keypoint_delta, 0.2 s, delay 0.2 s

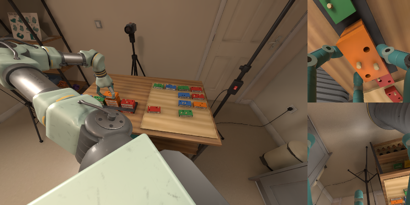R 380 282 -119, 0 100 0, -57 0 82, 142, tips 0 -82 147, 71 41 147, -71 41 147. L -296 452 522, 0 100 0, 16 0 99, 57, tips 0 40 147, 30 -18 146, -29 -18 146. Base. Head 55 45. Camera 576, 0 71 71, 100 0 0

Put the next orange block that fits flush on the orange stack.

R500500499500500501500499501 L501504497495501488501501517t500493498i500505499m500505499 B500500500
